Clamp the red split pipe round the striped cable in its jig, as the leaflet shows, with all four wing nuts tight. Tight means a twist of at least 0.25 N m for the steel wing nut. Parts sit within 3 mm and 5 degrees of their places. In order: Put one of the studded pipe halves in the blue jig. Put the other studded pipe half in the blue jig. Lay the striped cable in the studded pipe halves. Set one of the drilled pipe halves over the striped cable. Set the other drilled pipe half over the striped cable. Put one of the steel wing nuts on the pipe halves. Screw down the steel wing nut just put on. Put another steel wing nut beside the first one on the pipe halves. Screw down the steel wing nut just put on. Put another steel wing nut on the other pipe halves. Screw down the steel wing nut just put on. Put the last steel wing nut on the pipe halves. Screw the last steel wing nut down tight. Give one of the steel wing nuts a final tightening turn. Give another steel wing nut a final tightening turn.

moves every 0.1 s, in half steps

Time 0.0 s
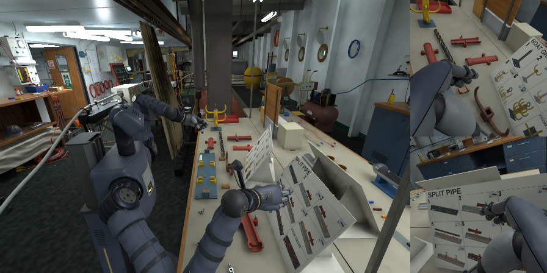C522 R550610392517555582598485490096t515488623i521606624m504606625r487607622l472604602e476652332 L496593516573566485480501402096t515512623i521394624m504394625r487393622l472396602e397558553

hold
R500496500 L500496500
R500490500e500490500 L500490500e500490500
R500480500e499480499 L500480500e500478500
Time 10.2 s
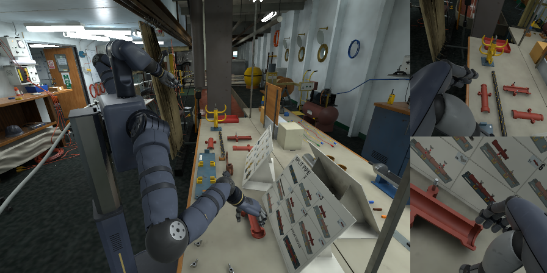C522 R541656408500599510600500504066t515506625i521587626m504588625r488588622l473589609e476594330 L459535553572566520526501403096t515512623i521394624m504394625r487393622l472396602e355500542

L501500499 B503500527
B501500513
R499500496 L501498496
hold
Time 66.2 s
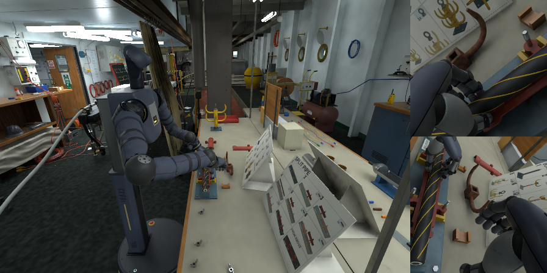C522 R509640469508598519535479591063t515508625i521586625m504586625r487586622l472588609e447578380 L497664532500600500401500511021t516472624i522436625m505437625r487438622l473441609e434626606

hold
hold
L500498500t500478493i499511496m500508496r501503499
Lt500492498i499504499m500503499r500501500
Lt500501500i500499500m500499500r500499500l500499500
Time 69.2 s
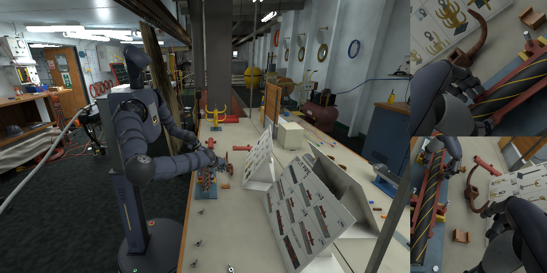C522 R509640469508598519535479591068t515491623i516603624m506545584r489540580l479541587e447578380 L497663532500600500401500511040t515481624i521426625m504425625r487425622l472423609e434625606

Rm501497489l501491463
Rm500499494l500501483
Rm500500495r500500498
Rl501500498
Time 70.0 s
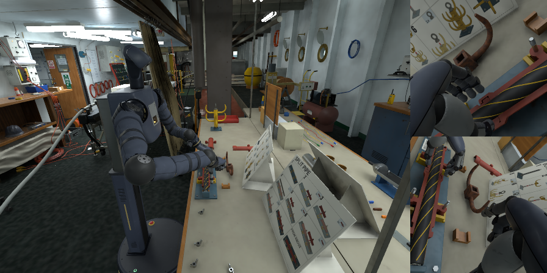C522 R509640469508598519535479591071t515488623i516606624m506544574r490540566l479539560e447578380 L497658533502600499400502508047t515484624i521422625m504422626r487422622l472419610e434625606

L494452537497476486500
L492456562496468484500r500494500
L490460589496460487500l500498500e459476547
L489466607494456492500e456466555
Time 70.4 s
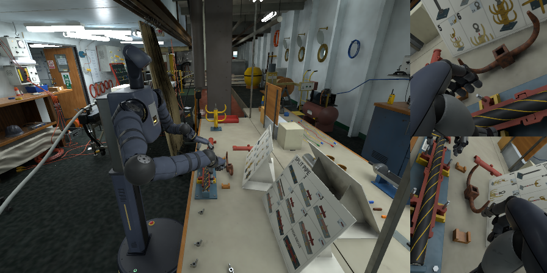C522 R509640469508598520535479591071t515488623i516606624m506544574r490540566l479539560e447578380 L495649549513599498403512481064t515493624i521414625m504414625r488413622l473412609e427623612

L492470616494452497500l499498500e460464554
L492472619496450507500e473464547
L494474610497454514500
L496480592500462517500
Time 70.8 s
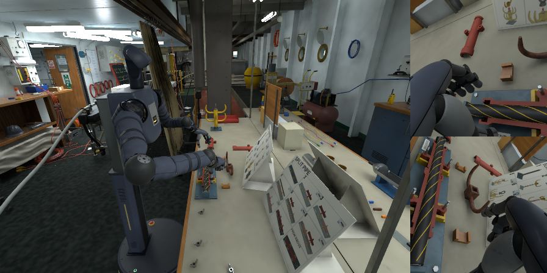C522 R509640469508598520535479591071t515488623i516606624m506544574r490540566l479539560e447578380 L494643573508600498415506448064t515493624i521414625m504414625r488413622l472411609e420615623

L497484568503472517500
L499490544501482513500
L500494525501490507500
hold
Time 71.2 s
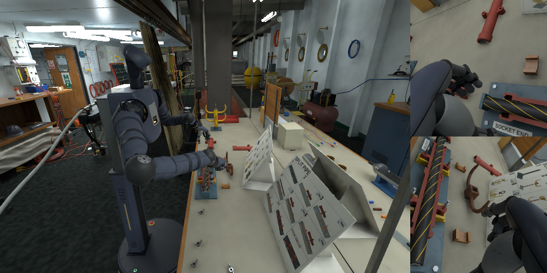C522 R509640469508598519535479591071t515488623i516606624m506544574r490540566l479539560e447578380 L493641582500600499421500438064t515493624i521414625m504414625r488413622l472411609e421612625

hold
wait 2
B500500501
B500500507
B500500516
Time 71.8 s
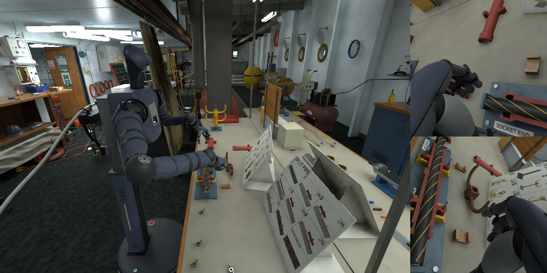C522 R509640470508598520535479591071t515488623i516606624m506544574r490540566l479539560e448578381 L493641582500600500422500438064t515493624i521414625m504414625r488413622l472411609e420612625

B500500526
R500500503 B500500535
L500500503 B500500544
L497500503500498500500 B500500551
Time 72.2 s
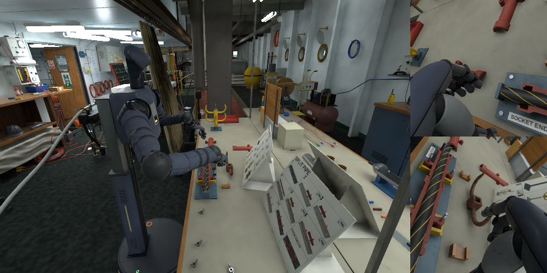C522 R513640482506598520525479595071t515488623i516606624m506544574r490540566l479539560e461578387 L485641592500600500428500430064t515493624i521414625m504414625r488413622l472411609e408612627

B500500558
B500500564
R500498503 B501500569
B501500573
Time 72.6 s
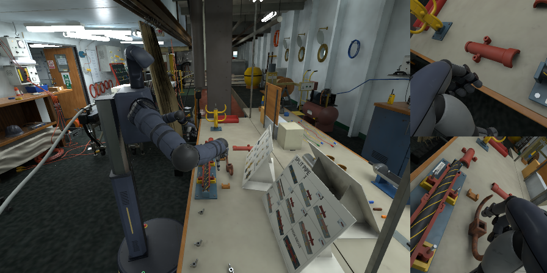C522 R516640504502598521506479598071t515488623i516606624m506544574r490540566l479539560e484579401 L467641607500600500444500417064t515493624i521414625m504414625r488413622l472411609e385613627

B500500577
L499500501 B500500579
B501500580
B501500580
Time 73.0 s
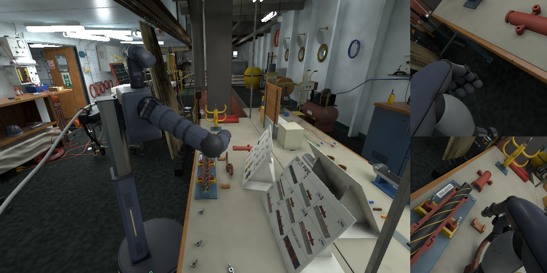C522 R514640533496598521483479596071t515488623i516606624m506544574r490540566l479539560e507579425 L441641620500600500465500406064t515493624i521414625m504414625r488413622l472411609e357612620

B500500579
B500500577
B501500573
B501500568
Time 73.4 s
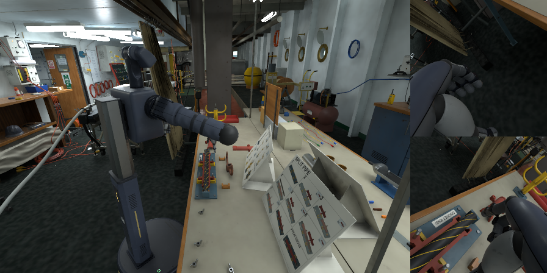C522 R505640559492598519461479590071t515488623i516606624m506544574r490540566l479539560e524579453 L414641628500600500488500401064t515493624i521414625m504414625r488413622l472411609e332612607

B500500562
B500500556
R500500497 L501500499 B501500549
B501500541
